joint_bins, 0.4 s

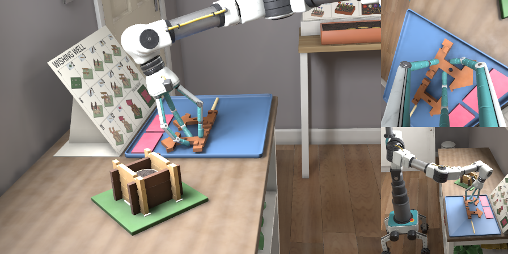R joints 83 37 -89 71 96 -101 36, 595 -299 824, -38 0 -92, 92 -2 -38, 34, tips 0 -23 199, 20 12 199, -20 12 200. Torso joints 330. Base. Camera 315 948 1383, 20 -90 -38, -98 -18 -10

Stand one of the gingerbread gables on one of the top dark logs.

128 128 128 128 128 128 128 18 128 133 126 121 124 126 135 125 126 128 128 128 128
